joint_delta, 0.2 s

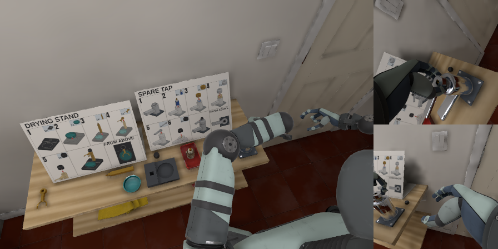R joints 157 61 -33 101 -35 -23 -21, 459 -388 169, 13 76 -64, 99 -16 2, 50, tips 12 8 104, 20 70 106, 5 71 105, -8 34 55. L joints 107 -21 72 69 69 12 -18, 491 -162 143, 0 12 -99, -95 30 4, 24, tips 12 -21 104, 20 -57 105, 5 -59 105, -8 -36 47. Torso joints 776. Base. Camera 109 218 909, 55 -13 -83, -28 -96 -3

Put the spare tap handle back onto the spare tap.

R501500500500500500501500t500499501i500501500m501500500r500500500 L499512496518481504481486t503475491i498513496m500513495r500501501 B500500500
